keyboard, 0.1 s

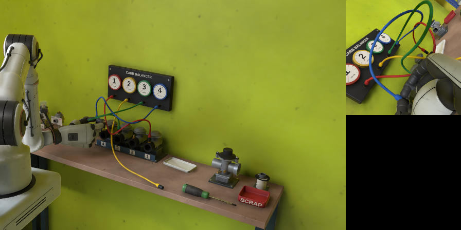R -283 594 1637, 38 -6 92, 93 -1 -38, 0, tips 25 52 155, 26 77 157, 10 64 89, -15 61 80, -31 59 73. Base. Camera 724, 2 32 95, 100 -7 0

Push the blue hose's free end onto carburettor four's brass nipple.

> d8 f4 w3
